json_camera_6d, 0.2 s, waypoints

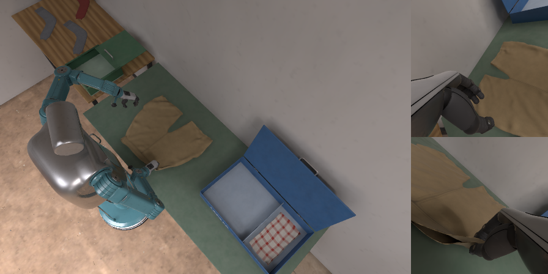R -344 206 1855, 2 28 96, 72 -67 18, 0, tips 15 37 125, 21 51 126, 8 50 125. L -468 -198 1709, -19 46 87, -90 28 -34, 40, tips 15 -19 124, 21 -74 125, 4 -74 125. Base. Camera 1827, 4 -41 -91
{"right": {"position": [-0.344, 0.206, 1.855], "rotation": [-0.694, -0.687, 0.213, 0.719, -0.670, 0.182], "gripper": 0.000, "thumb": [0.015, 0.037, 0.125], "index": [0.021, 0.051, 0.126], "middle": [0.008, 0.050, 0.125]}, "left": {"position": [-0.468, -0.198, 1.709], "rotation": [0.396, 0.845, -0.360, -0.899, 0.276, -0.341], "gripper": 0.040, "thumb": [0.015, -0.019, 0.124], "index": [0.021, -0.074, 0.125], "middle": [0.004, -0.074, 0.125]}, "base": [0.000, 0.000, 0.000]}

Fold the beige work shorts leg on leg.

{"right": {"position": [-0.344, 0.206, 1.855], "rotation": [-0.694, -0.687, 0.213, 0.719, -0.670, 0.182], "gripper": 0.000, "thumb": [0.019, 0.071, 0.109], "index": [0.019, 0.028, 0.115], "middle": [0.005, 0.040, 0.119]}, "left": {"position": [-0.451, -0.218, 1.690], "rotation": [0.319, 0.872, -0.372, -0.921, 0.192, -0.340], "gripper": 0.040, "thumb": [0.015, -0.019, 0.124], "index": [0.021, -0.074, 0.125], "middle": [0.004, -0.075, 0.125]}, "base": [0.000, 0.000, 0.000]}
